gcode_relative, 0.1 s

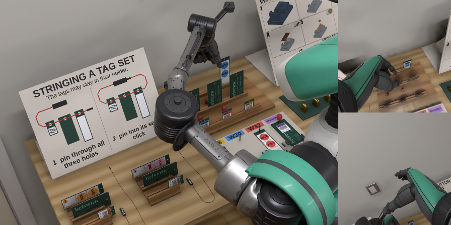R 457 -237 1324, 80 49 -34, 59 -75 31, 96, tips 15 -12 123, 21 106 124, 4 106 125, -13 107 122, -28 104 102. L 545 -169 1024, -31 -29 -91, -94 23 25, 8, tips 15 -30 125, 16 -63 126, 7 -43 74, -10 -40 66, -21 -39 59. Camera -266 766 1995, 54 -49 -69, -71 -70 -7

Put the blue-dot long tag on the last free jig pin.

T2 G91 G1 X12.3 Y-16.5 Z-3.7 A-1.7 B-2.6 C-1.2 S7.6
